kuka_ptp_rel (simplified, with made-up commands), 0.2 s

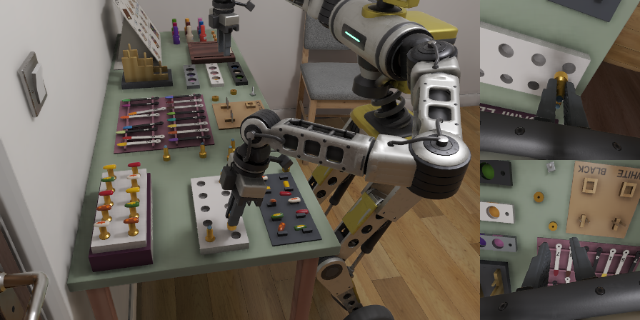R joints 105 79 -93 117 -82 100 -156, 360 -349 182, 1 0 -100, -26 97 0, 27. L joints 73 60 -79 104 71 -78 44, 485 288 65, 26 0 -97, 0 100 0, 11. Torso joints 365. Base. Camera 627 886 636, -21 -79 -57, -97 25 1

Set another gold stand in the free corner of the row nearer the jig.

R: PTP_REL {A1 0.03, A2 0.02, A3 0.02, A4 0.08, A5 0.01, A6 0.02, A7 0.06}
L: PTP_REL {A1 -0.89, A2 1.52, A3 -0.11, A4 0.59, A5 -0.20, A6 1.13, A7 -0.67}
L: GRIP(0.0)
